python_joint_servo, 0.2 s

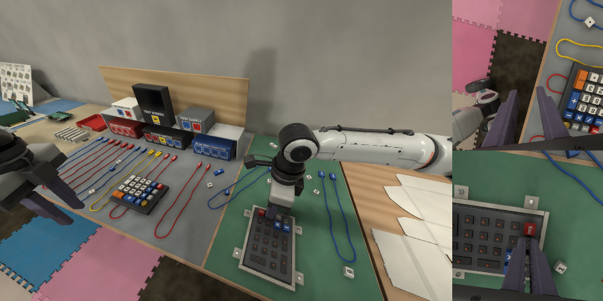R joints 86 49 -89 124 87 -90 12, 368 -179 47, 1 0 -100, 88 -47 1, 7. L joints 92 70 -80 114 -85 100 -51, 397 336 126, 0 0 -100, 100 -9 0, 29. Torso joints 297. Base. Head -8 39. Camera 154 -12 477, 77 -11 -63, -14 -99 0
right.servo_j([1.502, 0.861, -1.549, 2.160, 1.512, -1.567, 0.213])
right.gripper.move(0.007)
left.servo_j([1.602, 1.230, -1.395, 1.988, -1.476, 1.752, -0.889])
left.gripper.move(0.029)
torso.move(0.297)
base.move(0.000, 0.000, 0.000)
head.move(-0.145, 0.683)

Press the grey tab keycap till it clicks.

right.servo_j([1.484, 0.860, -1.561, 2.154, 1.490, -1.553, 0.209])
right.gripper.move(0.008)
left.servo_j([1.601, 1.226, -1.396, 1.984, -1.476, 1.753, -0.889])
